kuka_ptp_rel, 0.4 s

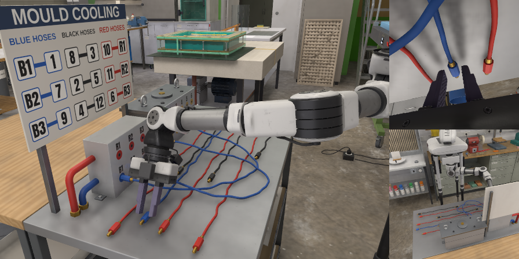R joints -65 96 104 81 -68 -87 -108, 770 372 25, -1 51 -86, -100 0 1, 26. Torso joints 584. Base. Camera 424 891 489, 35 -85 -38, -93 -38 -2

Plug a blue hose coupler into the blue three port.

PTP_REL {A1 0.17, A2 -0.81, A3 0.37, A4 -0.23, A5 0.75, A6 0.41, A7 -0.31}
GRIP(0.4)
